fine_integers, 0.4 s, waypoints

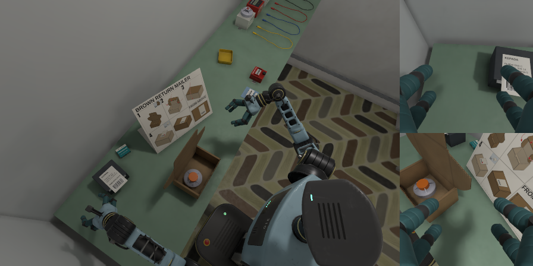R 428 -331 263, 49 62 -62, 79 -61 1, 63, tips 19 -40 131, 19 40 131, -19 40 131, -19 -40 131. L 629 331 202, 75 10 -65, 14 -99 0, 78, tips 19 47 131, 19 -47 131, -19 -47 131, -19 47 131. Base. Camera 293 219 1094, 22 -41 -89, -80 -59 8
42812,-33083,26320,-22670,-11132,-11113,6320,1858,-3957,13080,1857,3984,13113,-1857,3984,13113,-1857,-3986,13112,62862,33121,20245,-28028,-1992,-12805,7840,1857,4746,13128,1857,-4714,13092,-1857,-4704,13117,-1857,4732,13134,0,0,0

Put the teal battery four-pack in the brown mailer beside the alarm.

43150,-33634,26011,-22643,-11086,-11085,6380,1858,-3978,13080,1857,4045,13117,-1857,4045,13117,-1857,-3947,13117,63182,32601,20243,-28007,-1969,-12741,7867,1857,4757,13128,1857,-4739,13090,-1857,-4703,13102,-1857,4710,13128,4684,-4407,-1935
